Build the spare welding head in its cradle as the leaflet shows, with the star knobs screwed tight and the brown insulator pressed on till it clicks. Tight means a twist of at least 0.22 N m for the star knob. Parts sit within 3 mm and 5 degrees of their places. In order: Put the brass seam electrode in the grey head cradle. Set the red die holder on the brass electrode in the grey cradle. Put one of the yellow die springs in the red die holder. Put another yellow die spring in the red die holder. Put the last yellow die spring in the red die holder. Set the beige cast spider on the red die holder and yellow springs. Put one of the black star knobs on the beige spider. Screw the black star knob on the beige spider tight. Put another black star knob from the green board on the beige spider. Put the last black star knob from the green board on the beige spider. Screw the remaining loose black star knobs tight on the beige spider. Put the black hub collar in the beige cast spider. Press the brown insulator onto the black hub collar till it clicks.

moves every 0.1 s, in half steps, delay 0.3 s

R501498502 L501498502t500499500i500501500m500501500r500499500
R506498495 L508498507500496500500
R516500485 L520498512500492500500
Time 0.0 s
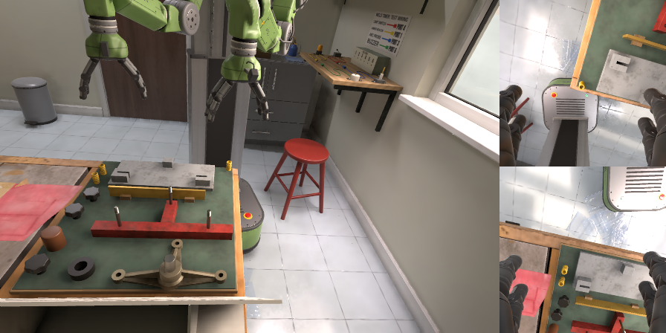C533 R415561426500600500595500532126t518426647i518574647m482574647r482426647e446517494 L500561412500600500405500468126t518574647i518426647m482426647r482574647e524521482

R531500465 L540496519500484500500t500498501i500503501m500503501r500497501
R550500443 L561494529500474500500t500494502i500509503m500509503r500491503
R566502428 L579496537500466500500t500496500i500503500m500503500r500497500
R577502420499498498500 L592496543500460500500t500492502i500512503m500512503r500488503
R589502426499490498500t500503500i500499500m500499500r500501500 L597496546500456500500t500501498i500498498m500498498r500502498
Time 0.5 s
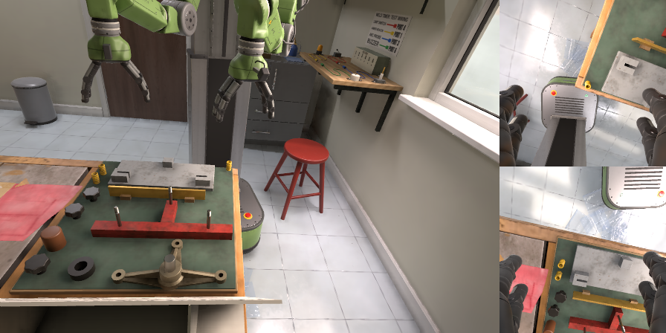C533 R420561420500600501595500532126t518426647i518574647m482574647r482426647e445517492 L506560415500600500409500459126t518572647i518428647m482428647r482572647e526522484

R600504440497480500500t500508503i500488504m500488504r500512504 L597494546502456499500t500500499i500498499m500498499r500502499
R611508470497466500500t500502500i500498500m500498500r500502500 L598494548502456499500t500495501i500508501m500508501r500492501
R615510504499454498500t500505499i500495499m500495499r500505499 L598494548502456499500t500499500i500500499m500500499r500500499
R612510537498444497500t500508498i500494498m500494498r500506498 L598494548502456499500t500496499i500501498m500501498r500499498
R605510560498438497500t500509499i500491499m500491499r500509499 L597494546502456499500i500499498m500499498r500501498
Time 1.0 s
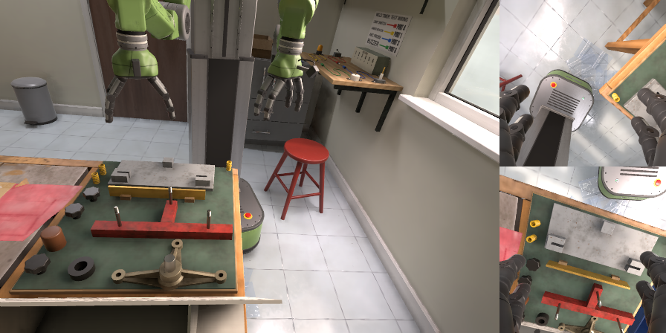C533 R444563401499600501591500542121t518431648i518568649m482568649r482432649e444519476 L531559426499600499431499427117t518567647i518433648m482433648r482567648e536525497

R598512573499436498500t500509499i500490499m500490499r500510499 L592496543502460499500t500497499i500502499m500502499r500498499
R594514579499436498500t500507500i500489499m500489499r500511499 L584496539502464499500t500497500i500504500m500504500r500496500
R590514580500436497500t500506500i500489500m500489500r500511500 L563496529500472497500t500497501i500506501m500506501r500494501
R591514581500436497500t500506500i500488500m500488500r500512500 L542498521500480497500t500489502i500517502m500517502r500483502
R590512580500436497500t500507500i500487500m500487500r500513500 L521498511502490499500t500500499i500501500m500501500r500499500
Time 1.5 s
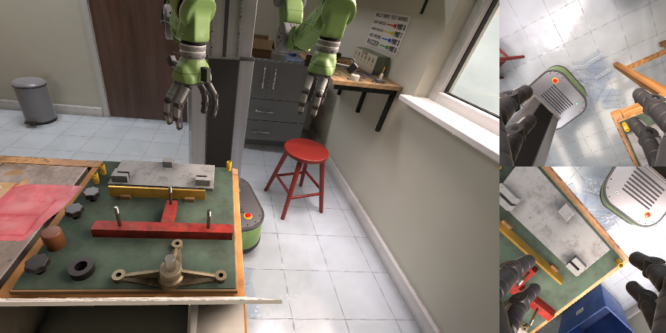C533 R473566414499600499555501583098t518443646i518557647m482557647r482443647e447520483 L557557438499600499465499406107t518561647i518438647m482438647r482562647e541523508

R591512581502436499500t500507500i500488500m500488500r500512500 L508498504502496499500t500499500i500504500m500504500r500496500
R586512578502440499500t500508500i500488500m500488500r500512500 Lt500504499i500493499m500493499r500507499
R578512571500444497500t500508500i500488500m500488500r500512500 Li500496499m500496499r500504499
R561508556500456497500t500509500i500488500m500488500r500512500
R539504538502470499500t500511500i500488500m500488500r500512500
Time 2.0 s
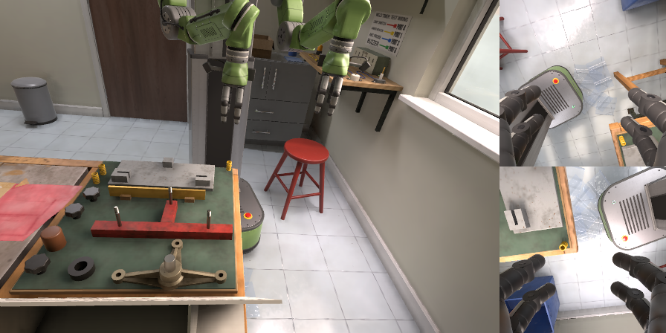C533 R498570435499600499498501600069t518453646i518539647m482539647r482461647e446521490 L565557442499600500477500403094t518557647i518447648m482447648r482553648e543522510

R522502521502484499500t500512500i500489500m500489500r500511500
R507500509500494497500t500512500i500495500m500495500r500505500
Rt500512500i500496500m500496500r500504500
Rt500502500i500495499m500495499r500505499
Rt500508498i500484495m500484495r500516495
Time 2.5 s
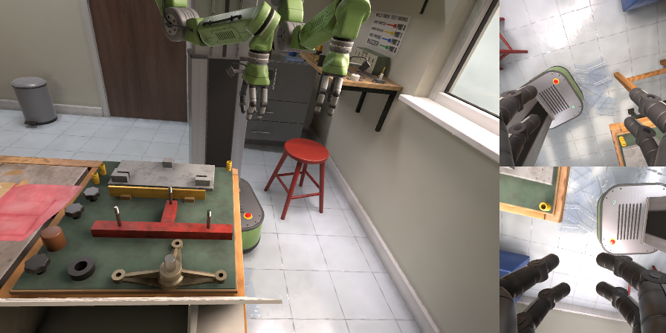C533 R511572446500600499469501595036t518469646i518521647m482521647r482479647e448522489 L565557442500600500477500403099t518558647i518442647m482442647r482558647e542522510

Rt500503500i500500501m500500501r500500501
Rt500504499i500498499m500498499r500502499
Rt500501501i500508502m500508502r500492502 L500498503
hold
R497498502
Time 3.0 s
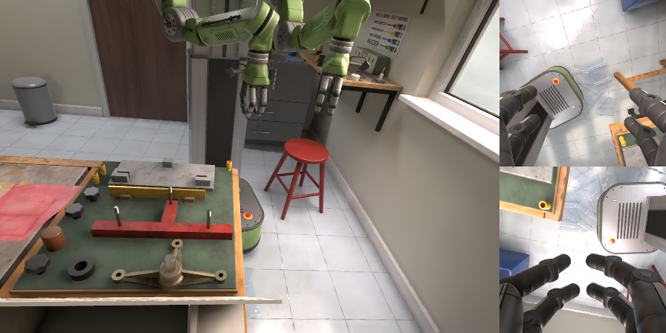C533 R510572446500600499469501595017t518480646i518513645m482513645r482487645e447522489 L565557442500600500477500403099t518558647i518442647m482442647r482558647e542522510

hold
hold
B501499500
B505495497
B512488491
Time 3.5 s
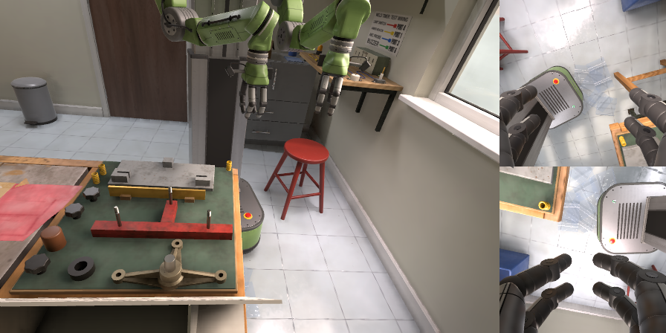C533 R510572446500600499469501595022t518481646i518519646m482519646r482481646e447522490 L565557442500600500477500403099t518558647i518442647m482442647r482558647e542522510

B521479485
R494502492 B529471480
B535465476
B540460473
B543456471
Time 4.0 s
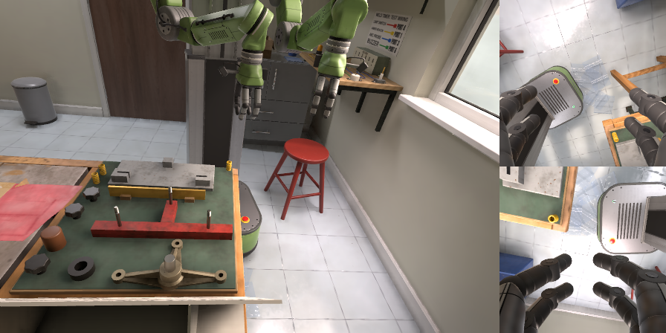C533 R504571438500600498472502596022t518481646i518519646m482519646r482481646e443522484 L559557433499600499474499403099t518558647i518442647m482442647r482558647e539522502

B544455469
B544455469
B543456470
B539459473
L498498504 B535464475
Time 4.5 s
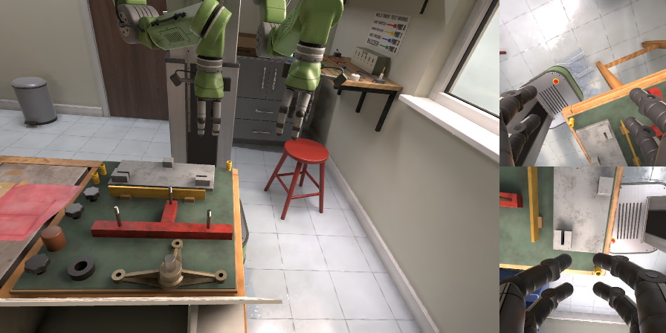C533 R478572406500600499483501598022t518481646i518519646m482519646r482481646e424522461 L532557394500600500464500407099t518558647i518442647m482442647r482558647e521522469

B529471479
B522478485
B515486491
B507494496
hold
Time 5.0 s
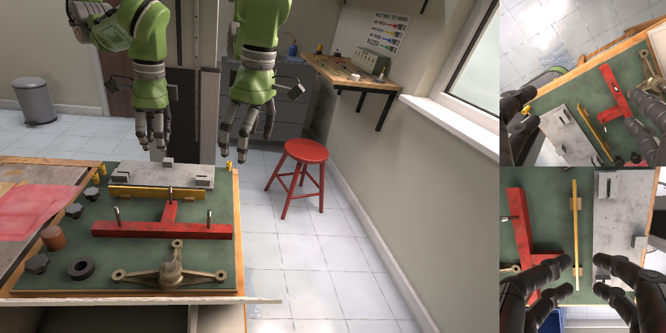C533 R453572383501600499492501600022t518481646i518519646m482519646r482481646e403522442 L505557366500600500455500411099t518558647i518442647m482442647r482558647e501522440

hold
hold
hold
hold
hold
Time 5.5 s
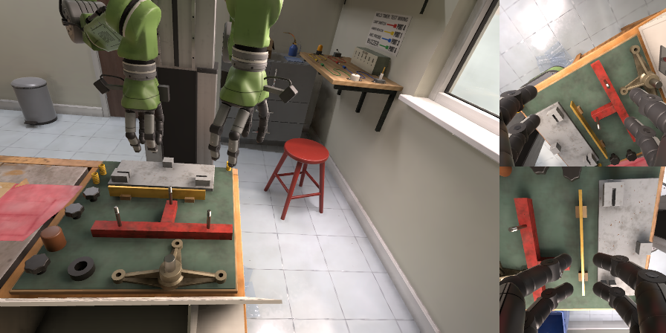C533 R451572381500600499493501600022t518481646i518519646m482519646r482481646e400522439 L503557364500600500454500411099t518558647i518442647m482442647r482558647e497522435

hold
hold
hold
R500502503 L500502503
R500512500e502512499 L498512501e500512497
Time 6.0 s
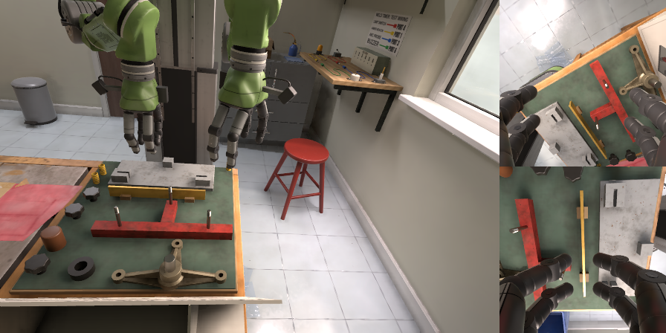C533 R450572380500600499493501600022t518481646i518519646m482519646r482481646e400522438 L502557363500600500454500411099t518558647i518442647m482442647r482558647e497522435

R500526500e502528499 L500526500e500528497
R498540501e500540500 L500540500e500540500
R498550501e498544501 L498550501e500548500
R500552503e498546501 L500550503e500550500
R500546503e498546501 L500544503e500546500
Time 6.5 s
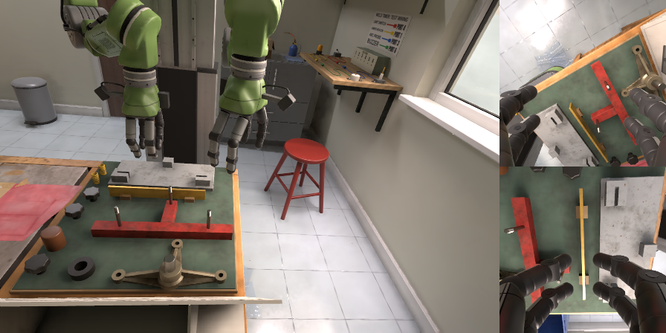C533 R451576381500600499493501600022t518481646i518519646m482519646r482481646e400525438 L503561363500600500454500411099t518558647i518442647m482442647r482558647e497525435

R500542503e500544500 L500544503e500544500
R498542501e500544500 L500542503e500544500
R498542501e500544500 L498542501e500544500
R498542501e500544500 L498542501e500544500
R500538503e500544500 L500540503e500542500
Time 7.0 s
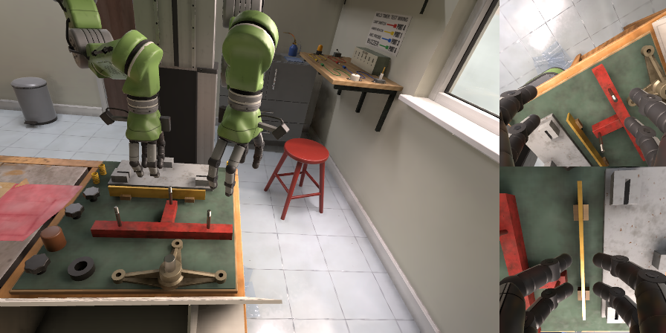C533 R450590381500600499493501600022t518481646i518519646m482519646r482481646e400537438 L503575363500600500454500411099t518558647i518442647m482442647r482558647e497538435

R500530503e502540499 L500530503e500534500
R501516502e502524499 L498516501e500518497
L498502501e500508497
hold
R498500501
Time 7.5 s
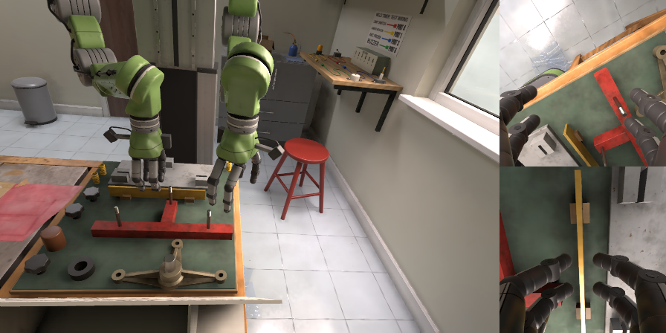C533 R450600381500600499493501600022t518481646i518519646m482519646r482481646e400549438 L502585363500600500454500411099t518558647i518442647m482442647r482558647e497550435

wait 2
R498502501
R500506500
R500514500
R503522500
R503522500500500500500
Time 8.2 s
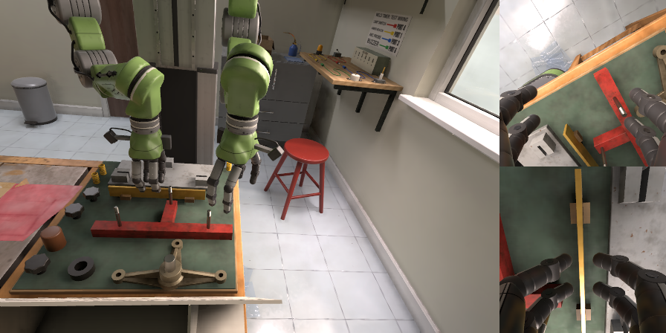C533 R450600381500600499493501600022t518481646i518519646m482519646r482481646e400550438 L502585363500600500454500411099t518558647i518442647m482442647r482558647e497550435

R500518500
R498510501
hold
hold
hold
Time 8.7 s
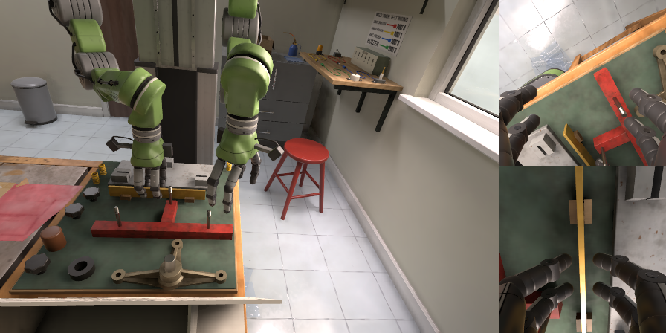C533 R451605380500600499493501600022t518481646i518519646m482519646r482481646e400551438 L502585363500600500454500411099t518558647i518442647m482442647r482558647e497550435

Rt500505500i500496500m500496500r500504500
R500502500
Rt500505500i500495500m500495500r500505500
Rt500505500i500495500m500495500r500505500
Rt500505500i500495500m500495500r500504500
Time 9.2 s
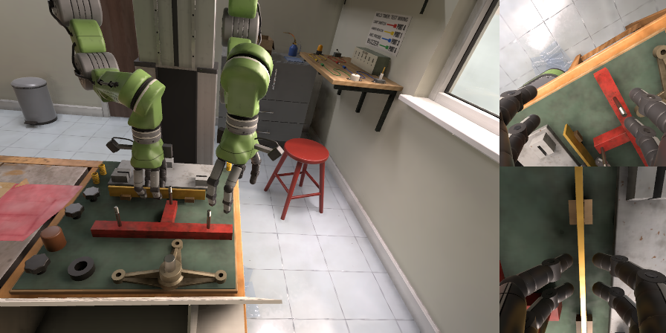C533 R451606380500600499493501600018t518484647i518518646m482518646r482482646e400551438 L502585363500600500454500411099t518558647i518442647m482442647r482558647e497550435

Rt500505500i500495500m500495500r500505500
Rt500505500i500495500m500495500r500505500
Rt500499500i500495500m500495500r500505500
Rt500499500i500500499m500500499r500505500
Rt500508497i500491496m500491496r500508496
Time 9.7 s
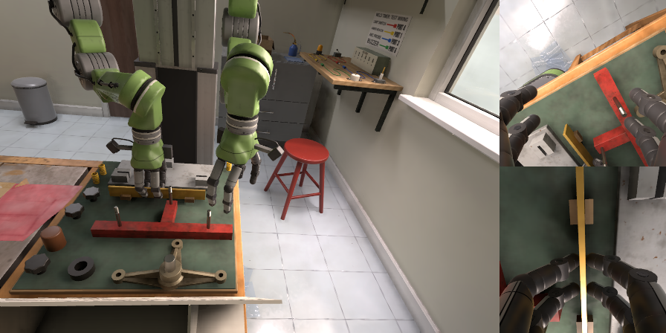C533 R451606380500600499493501600004t518491647i518511647m482511647r482489647e400552438 L502585363500600500454500411099t518558647i518442647m482442647r482558647e497550435

Rt500518492i500478488m500478488r500522488
Rt500525486i500466479m500466479r500532478
Rt500525485i500464477m500464477r500533478
Ri500465477m500465477
hold
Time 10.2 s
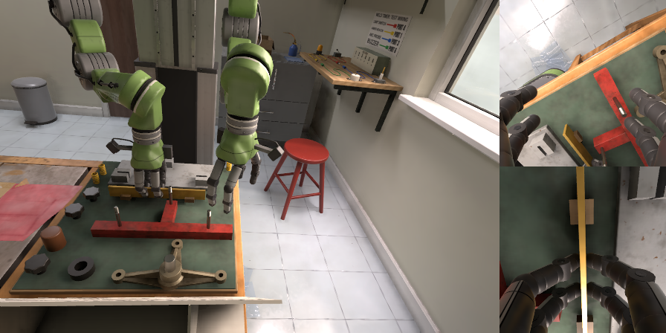C533 R451606380500600499493501600000t518493646i518509646m482509646r482493646e400552438 L502585363500600500454500411099t518558647i518442647m482442647r482558647e497550435

hold
R500488503
R498478504
R498466514
R498458527
R498464542
R498476552503500500500
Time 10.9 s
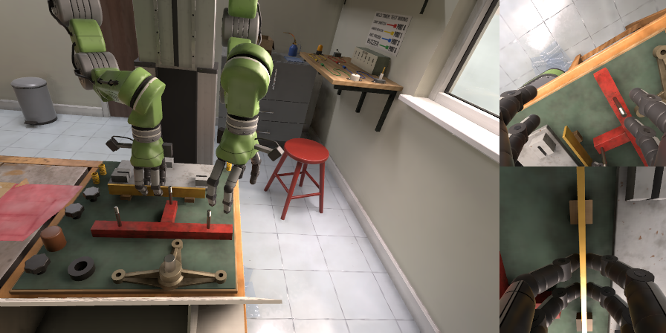C533 R451604380500600499493501600000t518493646i518508646m482508646r482493646e400551438 L502585363500600500454500411099t518558647i518442647m482442647r482558647e497550435

R496484554
R497488548
R497498532
R498508517
R501506507
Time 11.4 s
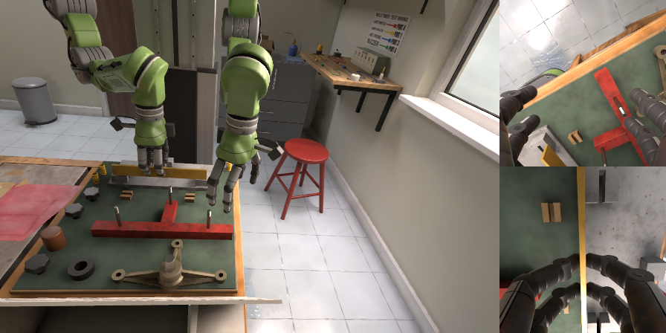C533 R450597392500600499493501600000t518493646i518508646m482508646r482493646e395549443 L502585363500600500454500411099t518558647i518442647m482442647r482558647e497550435

hold
hold
hold
R498498501
R497500500500498503500
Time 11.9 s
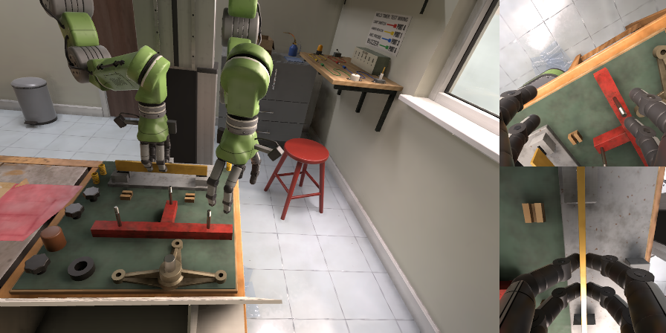C533 R450598396500600500493500600000t518493646i518508646m482508646r482493646e393549445 L502585363500600500454500411099t518558647i518442647m482442647r482558647e497550435

R497502500
R498502501
R500502503
hold
R502498503r500532480
R504498502
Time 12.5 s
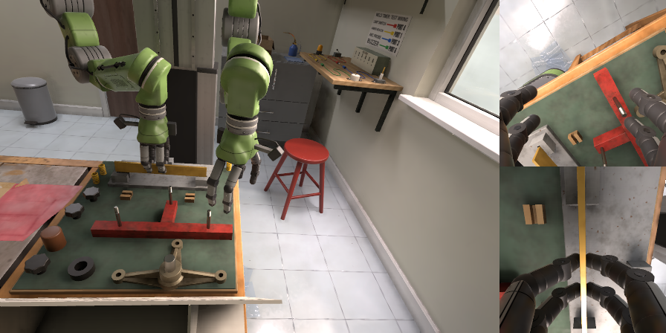C533 R449599396498600500492500600000t518493646i518508646m482508646r482493646e393549445 L502585363500600500454500411099t518558647i518442647m482442647r482558647e497550435

R503500500
R500502503500500497500
R500504503499500496500
R498506501
R498502501
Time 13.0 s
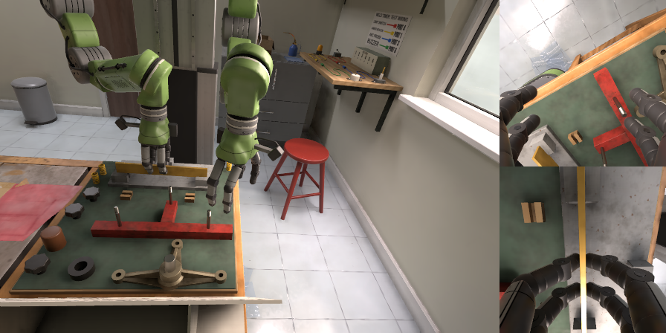C533 R450599396498600500492500600000t518493646i518508646m482508646r482493646e393550445 L502585363500600500454500411099t518558647i518442647m482442647r482558647e497550435

hold
hold
R500504503
R500512503
R498516501
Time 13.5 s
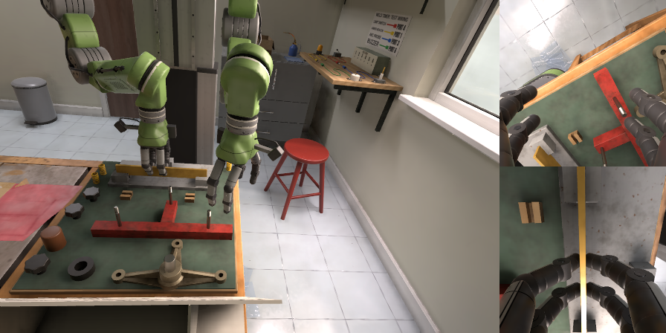C533 R450600396500600500492500600000t518493646i518508646m482508646r482493646e392550445 L502585363500600500454500411099t518558647i518442647m482442647r482558647e497550435

R497514502
R500506503
hold
hold
R500502503t500513494i500481491m500481491r500517492
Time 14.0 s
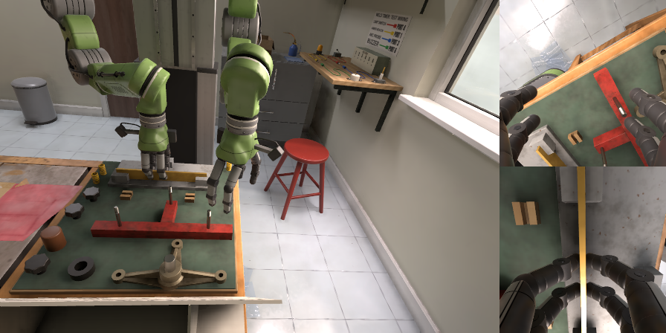C533 R450604396500600500492500600000t518493646i518508646m482508646r482493646e392551446 L502585363500600500454500411099t518558647i518442647m482442647r482558647e497550435

Rt500501500i500499500m500499500r500501500
Rt500499500i500501500m500501500r500499500
R500502503t500499500i500501500m500501500r500499500
Rt500498499i500501499m500501499r500499499
Rt500498499i500502499m500502499r500498499
Rt500491500i500509500m500509500r500491500
Rt500490500i500510501m500510501r500488500
Ri500507501m500507501r500492501
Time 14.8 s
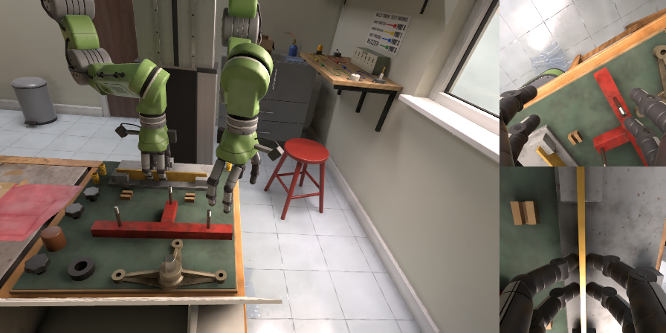C533 R450604396500600500492500600005t519490647i518511646m482510646r482490646e392551446 L502585363500600500454500411099t518558647i518442647m482442647r482558647e497550435

Rt500497500r500497500
hold
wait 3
R498484501 L494494499500494500500t500497500i500502500m500502500r500498500
R499466496t500499500i500502500m500502500r500499500 L485490494500486500500t500492501i500509501m500509501r500491501
R499450476 L465500481500472500500t500494500i500504500m500504500r500496500
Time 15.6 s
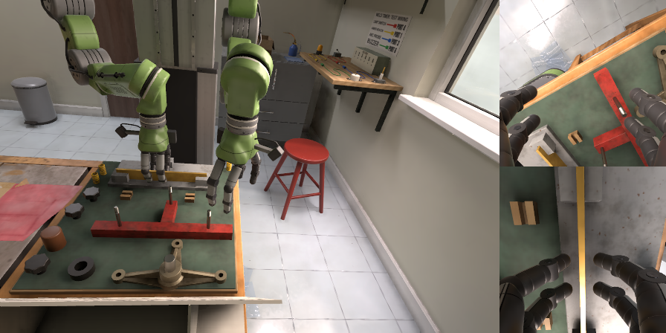C533 R450604396500600500492500600024t519480647i518520647m482519647r482480646e392551446 L502585363500600500454500411099t518558647i518442647m482442647r482558647e497550435

R496442450t500497500i500503500m500503500r500497500e516494488 L448516469500454500500t500491500i500507500m500507500r500493500e492504473
R496452420t500497500i500503500m500503500r500496500e547480456 L436530461499442498500t500493499i500510499m500510499r500490499e487510470
R497466396501502502500m500503500r500497500e555476437 L432542459499440498500t500494500i500511500m500511500r500489500e484514469
R494474388t500496500i500504500m500505500r500496500e550476428 L452556471498458501500t500495500i500511500m500511500r500489500e489518483
R493476387t500498500i500503500m500503500 L476562488498478501500t500494500i500512500m500512500r500488500
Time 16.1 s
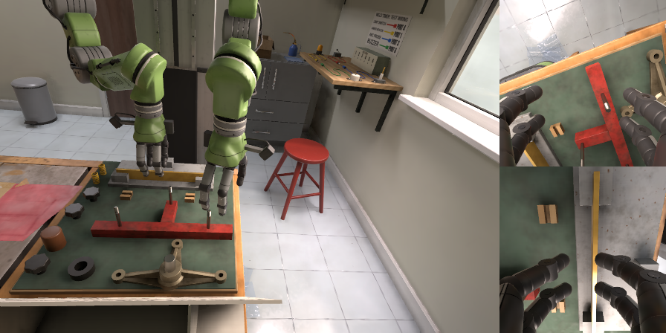C533 R449594390501600499492501600027t519478647i518522647m482521647r482479646e395549443 L495586359500600500475500403085t518550647i518449647m482449647r482551647e496550431

R494484391498500501500t500495500i500505500m500505500r500495500 L492550499t500494500i500511500m500511500r500489500
R494502398t500498500i500503500m500502500r500497500 L497532502t500492500i500505500m500505500r500495500
R497540431t500497500i500503500m500503500r500497500 L500514503498500501500t500493500
R498570468i500502500 Lt500492498i500512497m500512497r500488497
R498566491 Lt500498500i500502500m500502500r500498500
